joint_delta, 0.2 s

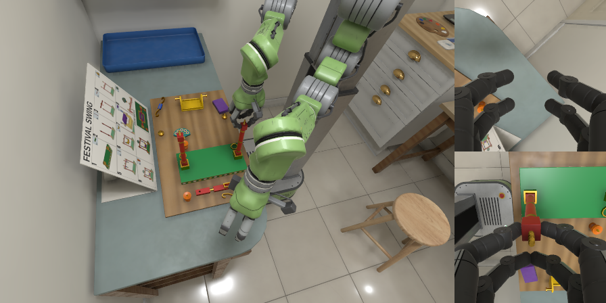R joints -58 8 80 15 46 -132 105, 351 212 229, 1 -5 -100, 100 1 1, 15, tips 18 -14 146, 18 17 146, -18 6 143, -18 -6 142. L joints 41 -5 72 52 43 -123 -129, 479 543 269, 26 22 -94, 61 72 34, 36, tips 18 26 147, 18 -26 146, -18 -26 146, -18 26 146. Torso joints 801. Base. Camera 579 673 813, -21 -51 -84, -96 27 8

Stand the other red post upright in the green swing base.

R500500498500500500499502t500499500i500501500m500501500r500499500 L500500500500500500500501t500500500i500499500m500500500r500500500 B500500500
